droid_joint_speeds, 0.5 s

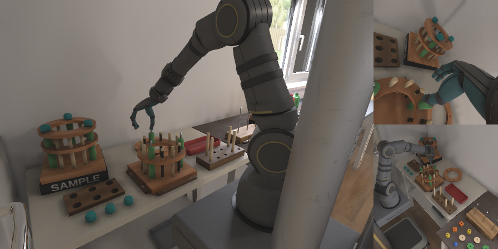R joints -27 16 -31 108 53 40 -77, 513 73 177, 0 -1 -100, 78 63 0, 43, tips 13 11 105, 20 67 106, 6 67 105. Torso joints 537. Base. Camera -122 392 442, 73 -60 -34, -62 -78 3

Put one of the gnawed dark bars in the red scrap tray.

[0.03, 0.16, 0.03, 0.06, 0.29, -0.07, -0.29, 0.69, 0.000, 0.008, 0.000, 0.000, -0.013, 0.000, 0.000, -0.011, 0.000, 0.001, 0.000, 0.000, 0.000]
